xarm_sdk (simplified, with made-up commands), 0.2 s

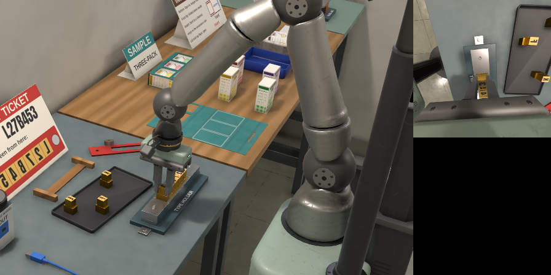R 400 84 74, 0 0 -100, 100 0 0, 18. Camera -136 1318 1006, 29 -81 -50, -92 -39 10
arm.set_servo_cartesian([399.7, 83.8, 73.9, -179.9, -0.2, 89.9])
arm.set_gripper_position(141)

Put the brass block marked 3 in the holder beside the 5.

arm.set_servo_cartesian([399.7, 83.8, 68.8, -180.0, -0.2, 89.9])
arm.set_gripper_position(2)
